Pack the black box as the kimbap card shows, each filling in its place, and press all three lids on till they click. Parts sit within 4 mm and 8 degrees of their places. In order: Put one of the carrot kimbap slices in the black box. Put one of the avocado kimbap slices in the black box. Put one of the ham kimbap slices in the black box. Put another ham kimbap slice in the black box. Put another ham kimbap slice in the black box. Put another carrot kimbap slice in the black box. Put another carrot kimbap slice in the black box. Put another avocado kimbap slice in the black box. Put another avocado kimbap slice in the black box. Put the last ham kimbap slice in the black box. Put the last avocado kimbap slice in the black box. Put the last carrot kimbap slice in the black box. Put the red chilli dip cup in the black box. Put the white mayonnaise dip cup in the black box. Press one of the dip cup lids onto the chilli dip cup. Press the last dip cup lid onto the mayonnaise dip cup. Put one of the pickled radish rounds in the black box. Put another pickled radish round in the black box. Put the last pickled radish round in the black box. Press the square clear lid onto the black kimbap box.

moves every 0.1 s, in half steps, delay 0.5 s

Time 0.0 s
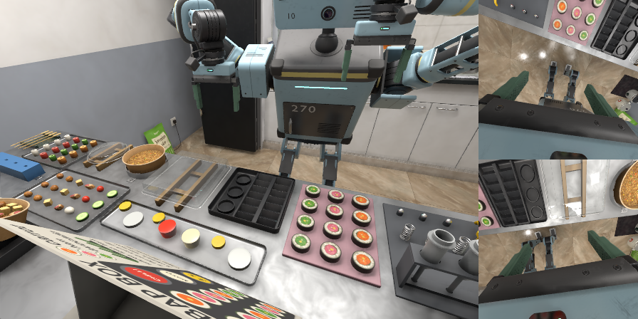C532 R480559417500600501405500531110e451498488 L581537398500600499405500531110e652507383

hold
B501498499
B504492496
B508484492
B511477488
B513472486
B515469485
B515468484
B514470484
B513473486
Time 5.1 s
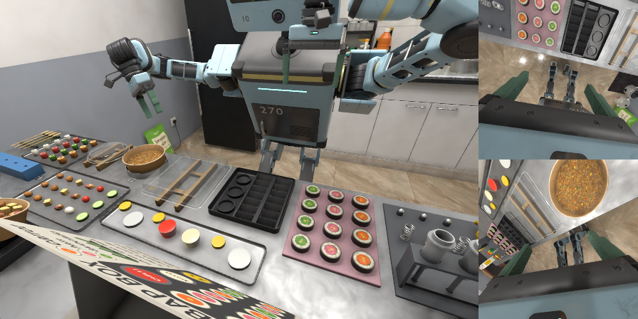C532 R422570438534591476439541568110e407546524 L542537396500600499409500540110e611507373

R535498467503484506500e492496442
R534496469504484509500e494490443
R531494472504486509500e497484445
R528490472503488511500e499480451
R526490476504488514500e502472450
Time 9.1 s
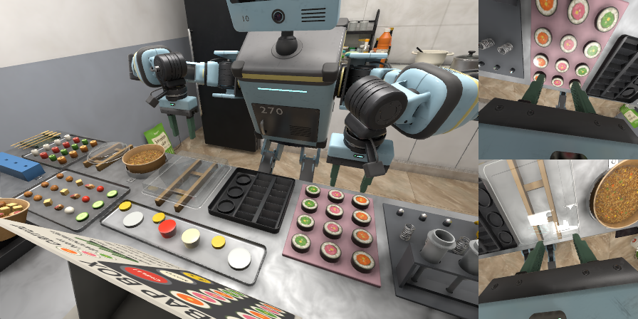C532 R450582419500600500408500540056e404537481 L559587351508598518408500540053e627541365

L500504496
hold
hold
L499516502
L499532502500500500497
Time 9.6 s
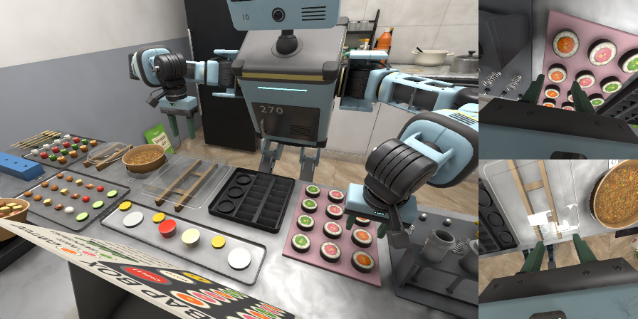C532 R450582419500600500408500540056e404536481 L565604335510597524408500540053e624548364

L502532501
L500522500
L500510500500500500497
hold
hold
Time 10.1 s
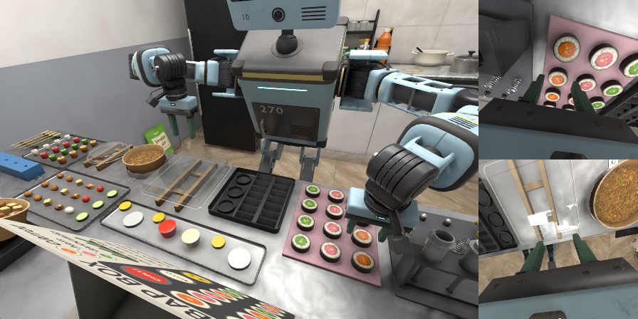C532 R450582419500600500408500540056e404536481 L565606335510597524408500540053e624549364

L500500500500500500497
hold
L500500500500500500497
hold
L500494500
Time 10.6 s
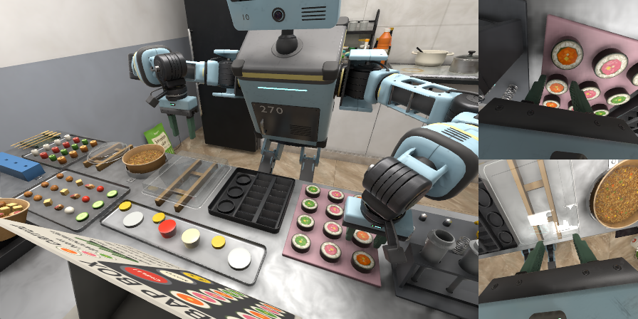C532 R450582419500600500408500540056e404536481 L565611335510597524408500540047e623551364

L500480500
L488466505496500502500
L467460513491500504500
L441466521483500506500
L416482529476500509500e472480493
L400490536474500513500
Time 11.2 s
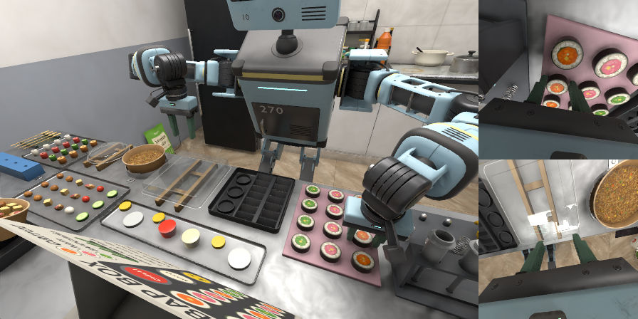C532 R450582419500600500408500540056e404536481 L565611335511596524408500540043e623551364

L396494539472500512500
L395494536472500512500
L395494536471502513500
L397494537471502513500
L396496539471500513500
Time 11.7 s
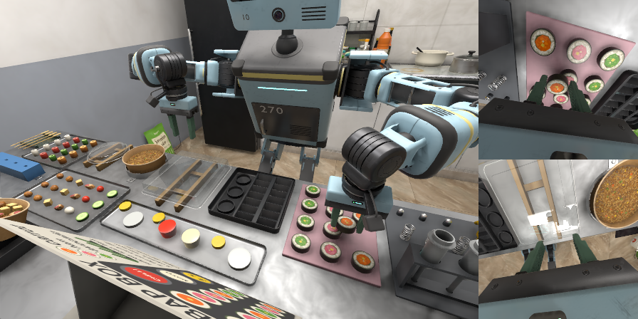C532 R450582419500600500408500540056e404536481 L553603340505599512408500540043e620547363

L397498537472500512500e420488502
L400498536472500512500e410488507
Re501496503 L415500531477500512500e424494511
L438502522483500509500
L465502512490500506500
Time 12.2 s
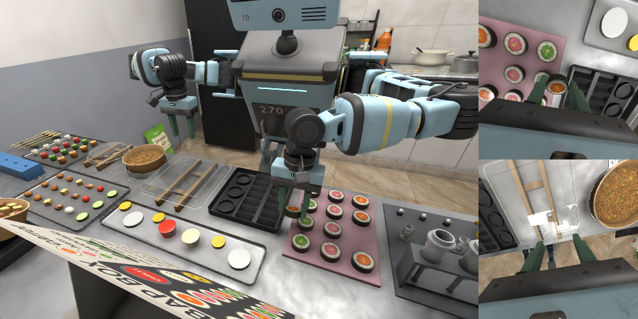C532 R450582419500600500408500540056e404536481 L524601350494599485408501540043e604545361

L487504506
hold
hold
hold
hold
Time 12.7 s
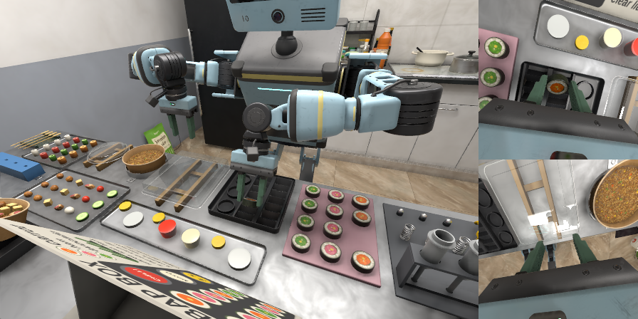C532 R450582419500600500408500540056e404536481 L499601359484591463408500540043e583543363

L501500498
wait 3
L502514501497500501500
L503526499495500501500
L501528498
L500524500
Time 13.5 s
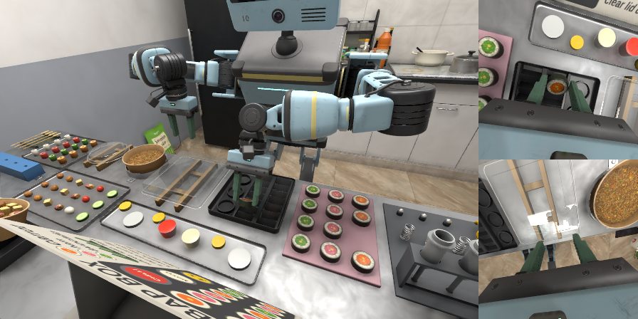C532 R450582419500600500408500540056e404536481 L498601360483591461408500540043e581543363

L500518500
L500510500500500500506
L500504500
hold
hold
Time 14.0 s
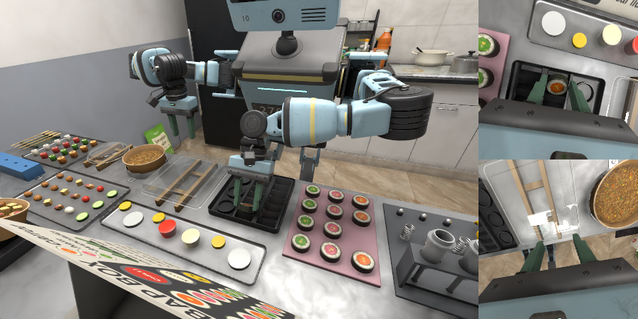C532 R450582419500600500408500540056e404536481 L498606359483590459408500540043e581545363

L500498500
L500488500
L500474500
L505462499503500499500
L515458495508500498505
L532470489516500493500
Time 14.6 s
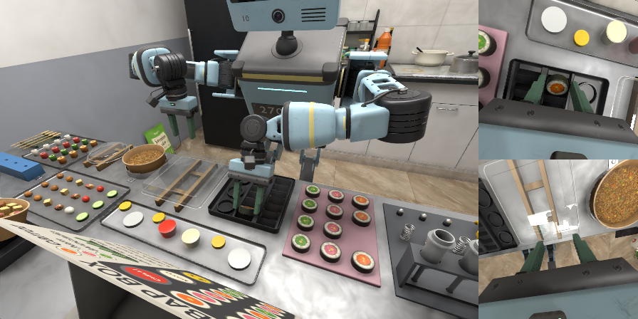C532 R450582419500600500408500540056e404536481 L498608360483590459408500540049e581547363

L548490486523500488500
L557502482530500488500
L560508482533500487500
L562510481531500486500
L561510483531500486500
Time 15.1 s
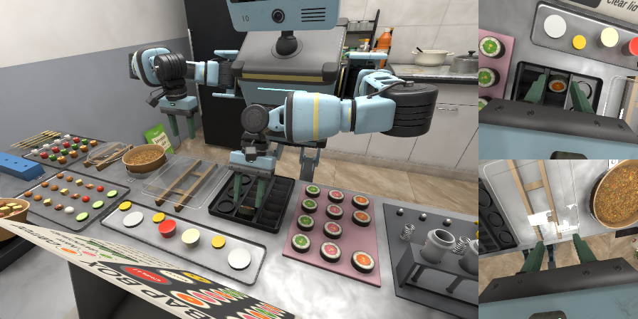C532 R450582419500600500408500540056e404536481 L500601359483591462408500540053e583543363

L561510483531500486500
L562512481531500486500
L561512480531500486500
L556510484529500487500
L544506489522500490500
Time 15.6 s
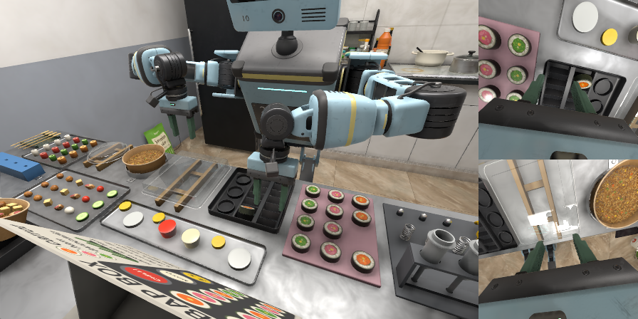C532 R450582419500600500408500540056e404536481 L515601354495599487408500540054e595545361

L528504491515498495500
L512502495506498497500
hold
L500500500
hold
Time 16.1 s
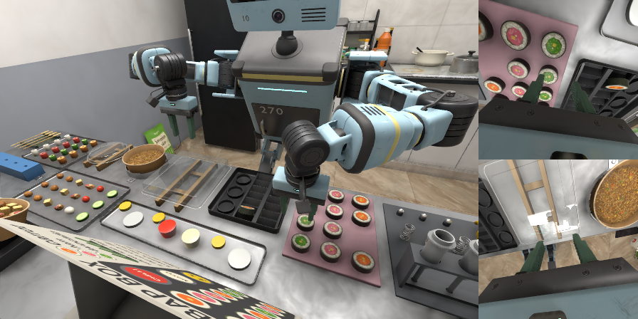C532 R450582419500600500408500540056e404536481 L532604349508598517409500541054e601549360

L500504500
L501520498
L501536498500500500497
L503536499e498510499
L500524500500500500497
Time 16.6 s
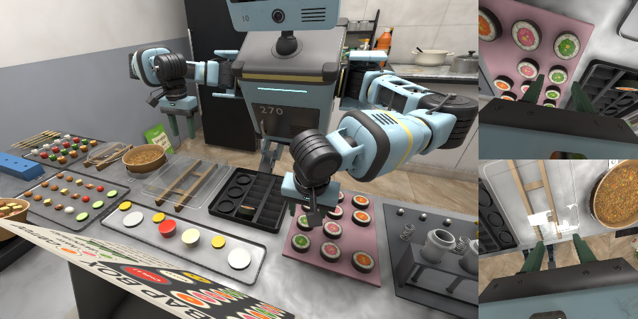C532 R450582419500600500408500540056e404536481 L535604348510597524408500540054e602550360

L500512500
hold
L500500500
L500500500500500500497
hold
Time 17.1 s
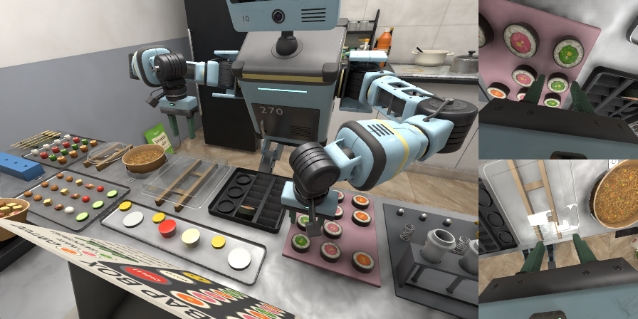C532 R450582419500600500408500540056e404536481 L536611348511597524408500540047e602552360

L500500500500500500497
hold
L500498500
L500486500500500500497
L497472501497500501500
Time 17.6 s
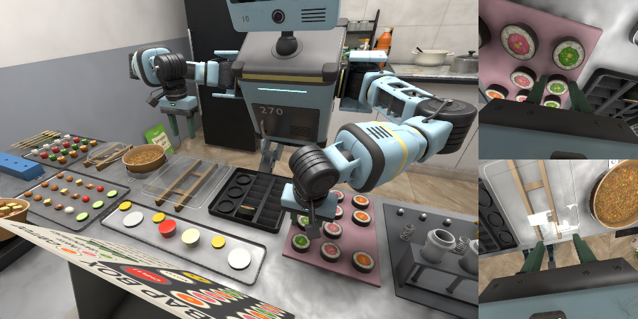C532 R450582419500600500408500540056e404536481 L536612348510597524408500540044e602553360

L490462501492500502500
L482458503485500505497
L470468508478502510500
L462480510471500513500
L459484511466500515500
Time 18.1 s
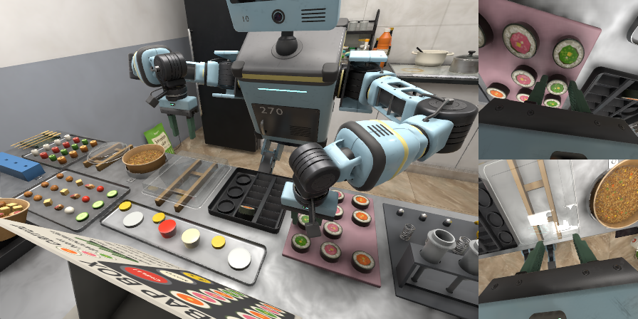C532 R450582419500600500408500540056e404536481 L535610348510597524408500540041e602552360

L457484510466500515497
L457484510466500515496
L457484510466500515508
L457484510466500515508
L460486509469502514500
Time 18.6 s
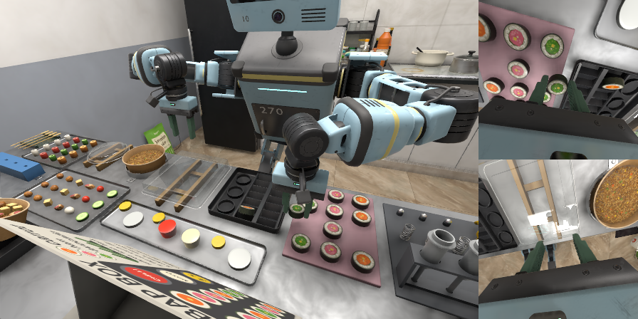C532 R450582419500600500408500540056e404536481 L528601350502600504408500540039e603547360

L468490507475502511500
L478494506483500509500e487486502
L489496503e495488501
Le497496501
hold
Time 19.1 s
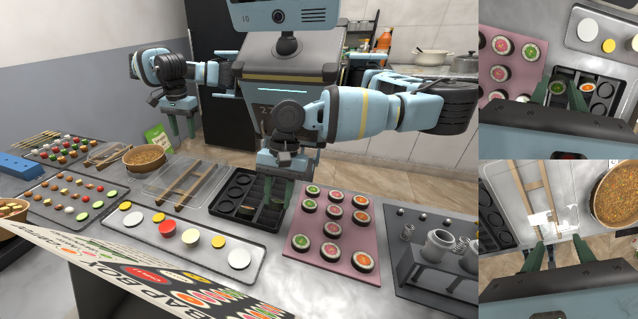C532 R450582419500600500408500540056e404536481 L516597353488595471408500540037e600543361

hold
L500522500498500499500
L501542498
L501552498
L501550498
L502536501
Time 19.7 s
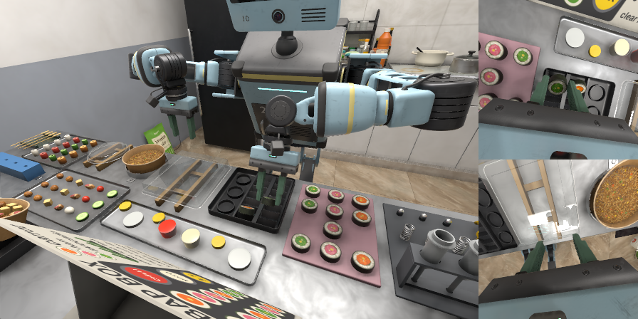C532 R450582419500600500408500540056e404536481 L512596353483591462408500540036e597540361

L499520502500500500512
hold
L500502500
hold
L500498500
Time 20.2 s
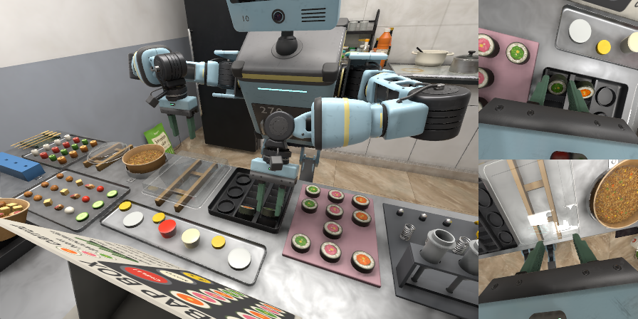C532 R450582419500600500408500540056e404536481 L512606353483591461408500540036e596546361

L500488500
L502476501
L505462499503500499500
L515458495508500498505
L532470489515500495500
L549488484522500490500
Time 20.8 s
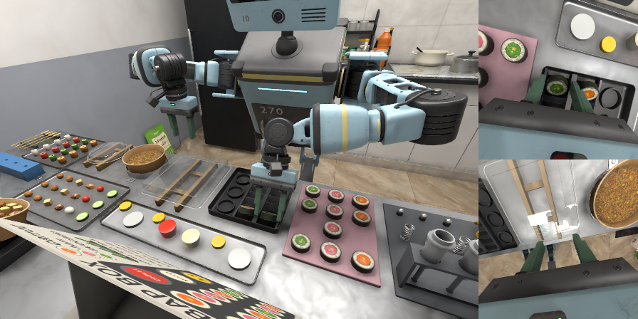C532 R450582419500600500408500540056e404536481 L512608353483591461408500540048e596547361

L557502482528500488500
L560506482530500488500
L562510481531500486500
L565512480531500486500
L565512480531500486500
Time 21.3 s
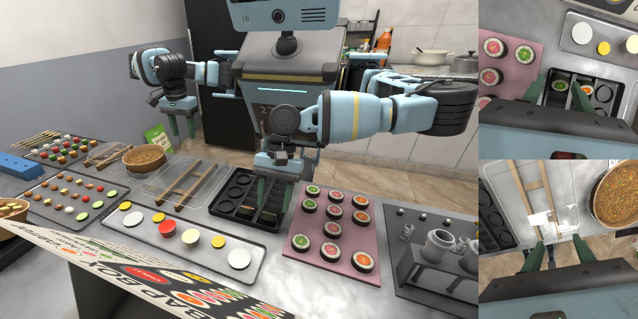C532 R450582419500600500408500540056e404536481 L516600352485593466408500540053e600543361

L564510482531498486500
L562510481531498486500
L557510482529500487500
L543506486519500491500e506502501
L528504491513500494500e500496500
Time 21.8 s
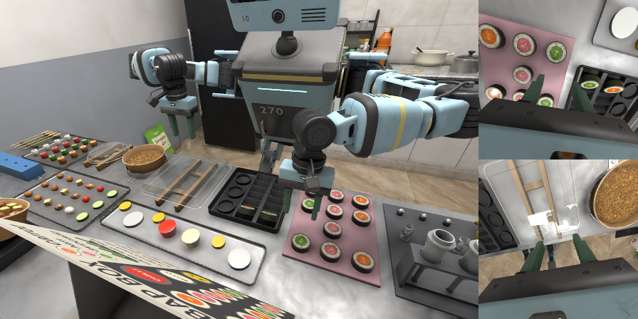C532 R450582419500600500408500540056e404536481 L533601347497600494409500540053e610545361

L514502496
hold
hold
hold
L500518500
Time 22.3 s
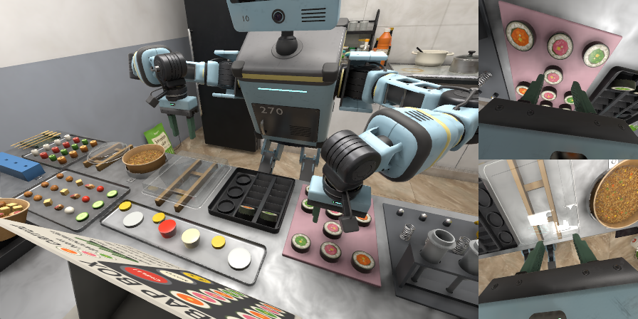C532 R450582419500600500408500540056e404536481 L548604342509597521408500540053e614548361

L500536500500500500497
L500536500
L500524500
L500512500500500500497
hold
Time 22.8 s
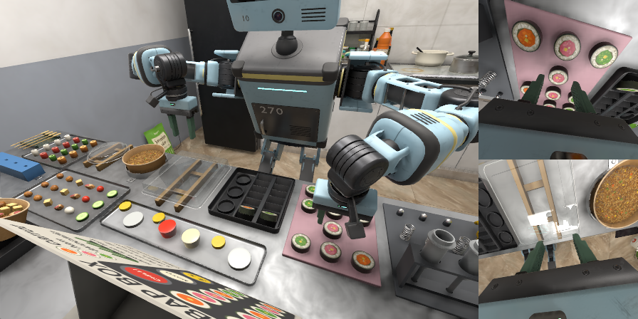C532 R450582419500600500408500540056e404536481 L550605342510597523408500540053e614548361

hold
L500500500500500500497
hold
L500500500500500500497
hold
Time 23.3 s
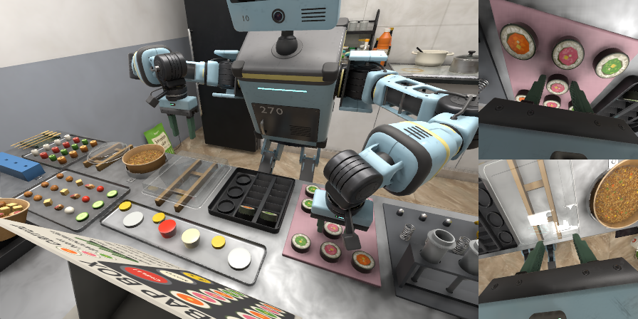C532 R450582419500600500408500540056e404536481 L550612342510597524408500540047e614551361

L500498500
L500486500
L496472502
L481460509494500503497
L461454519485500505496
L437458532476500509508
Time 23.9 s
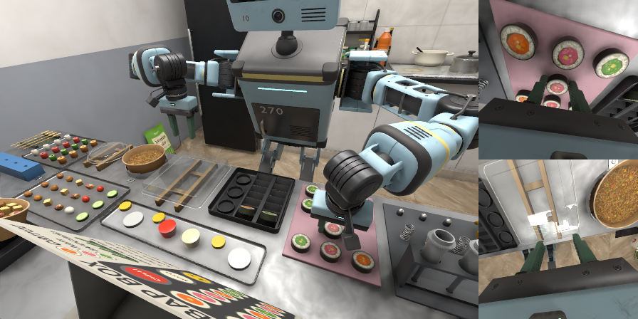C532 R450582419500600500408500540056e404536481 L550612342510597524408500540043e614551361

L417466542469500514500
L409474544466500515500e460472497
L408480546468500516500
L408486546468502516500
L408488546466502515500
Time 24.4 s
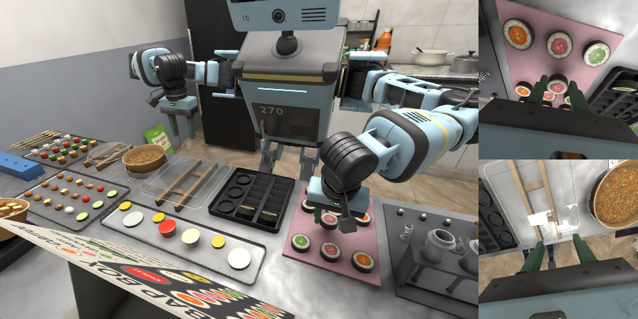C532 R450582419500600500408500540056e404536481 L546603344508598518408500540042e613547361

L410494547466500515500
L414496544468500516500
L434498533475500511500
L457500521484500507500
L481502509492500505500
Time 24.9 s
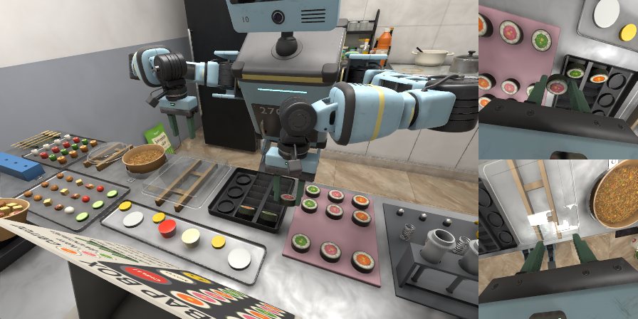C532 R450582419500600500408500540056e404536481 L522597356494599487408500540042e602541361

hold
L500500500
hold
hold
hold
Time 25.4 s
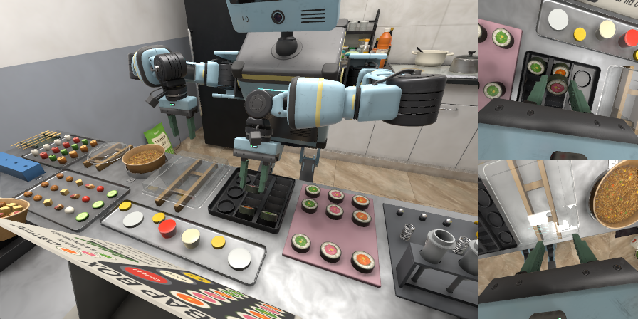C532 R450582419500600500408500540056e404536481 L502595366484591462408500540042e584538363

L500520500498500499500
L500542500497500501500
L500552500497500501500e494522499
L500550500e493518500
L500538500e496514500
L500520500500500500510e501512498
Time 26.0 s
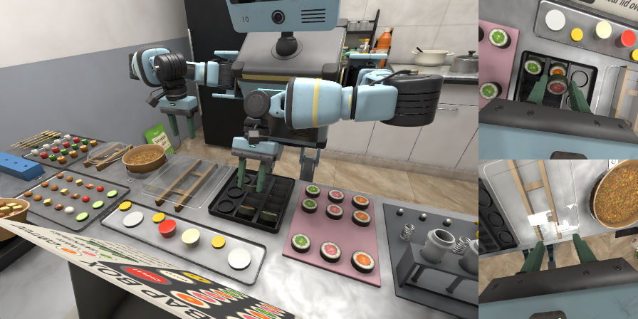C532 R450582419500600500408500540056e404536481 L501596367483591462408500540042e583539363

L500508500500500500507
hold
hold
L500498500
L500488500
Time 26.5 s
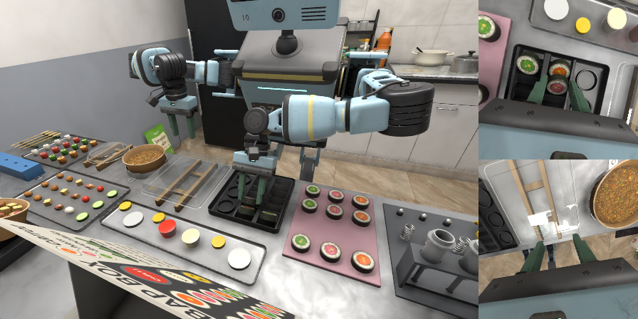C532 R450582419500600500408500540056e404536481 L501608367483590460408500540042e581544363

L503476499
L510464499503500499500
L521458496508500498504
L545468491516500493500
L570488488523500488500
L585500485529500487500
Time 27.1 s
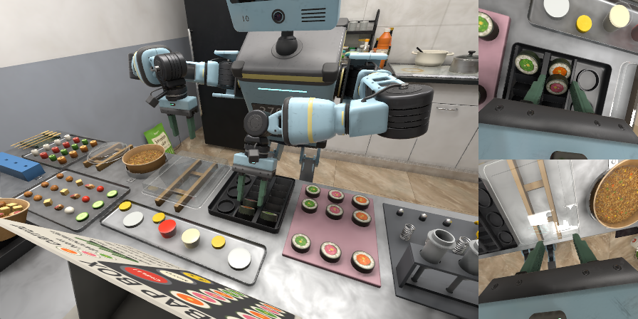C532 R450582419500600500408500540056e404536481 L501607367483590460408500540049e581544363

L591506484531500486500
L593508483533500487500
L593508483533500487500e574506504
L593510483531500486500
L592512485531500486500
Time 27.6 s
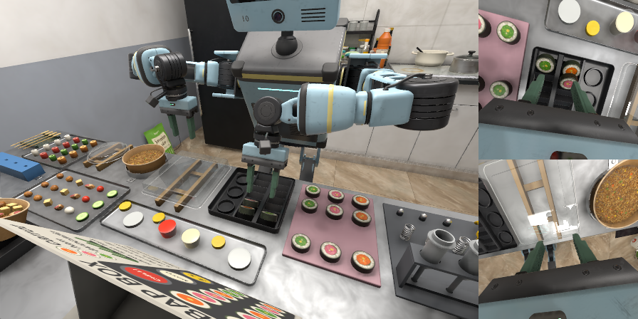C532 R450582419500600500408500540056e404536481 L511599365487595470408500540053e592540362

L590512485531500486500
L584510484529498487500
L564508489520498489500
L543506493513500494500
L521504496506500497500
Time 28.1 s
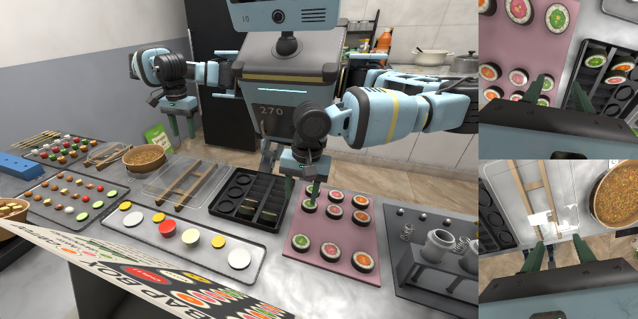C532 R450582419500600500408500540056e404536481 L536602360500600500409500540053e613543362

hold
hold
hold
hold
L500518500
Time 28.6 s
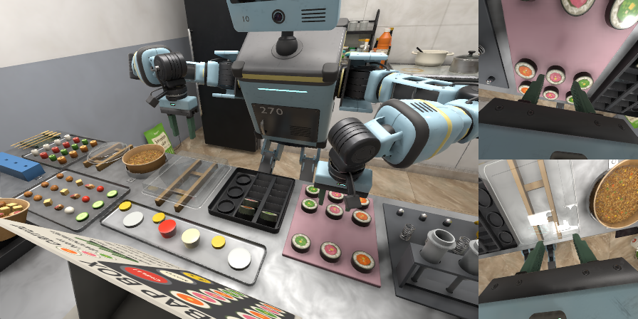C532 R450582419500600500408500540056e404536481 L556604357510597523408500540053e625547364

L499536502500500500497
L499536502
L500524500500500500497e498504499
L500512500
hold
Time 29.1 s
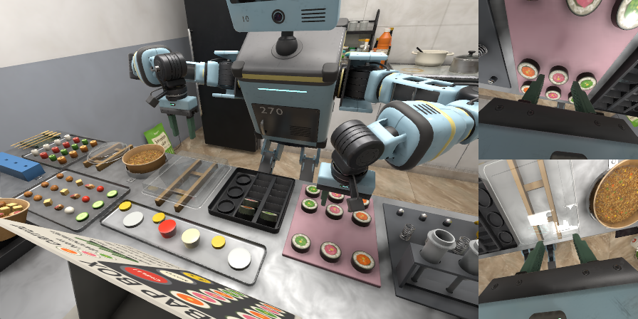C532 R450582419500600500408500540056e404536481 L557605356510597523408500540053e625547364

hold
L500500500500500500497
L500500500500500500496
L500500500500500500497
hold
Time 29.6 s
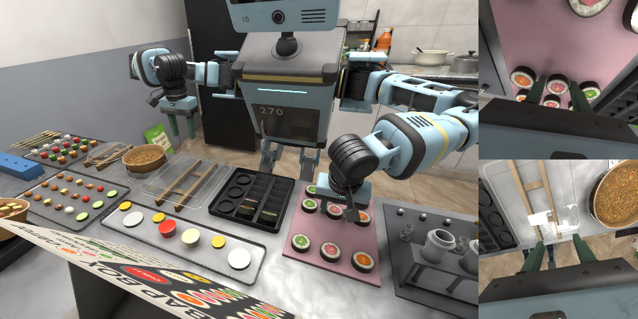C532 R450582419500600500408500540056e404536481 L557612357510597524408500540047e625550364

L500494500
L500480500
L490466501496500502500
L476458502489500503500
L457458502482500508500
L437468505472502512500
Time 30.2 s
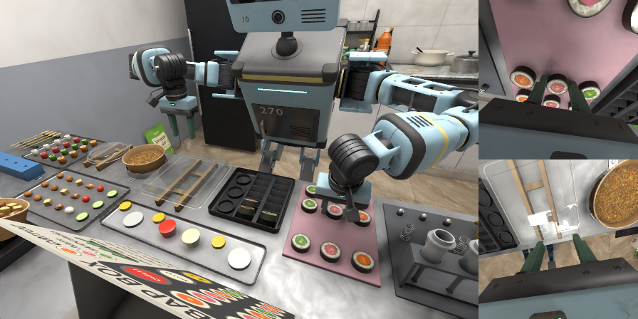C532 R450582419500600500408500540056e404536481 L557611357510597524408500540042e625550364

L427476506467500513500
L423480506466500515500e460478493
L423480506466500515500e455476494
L423482506466500515500e448478493
L424486507466500515500
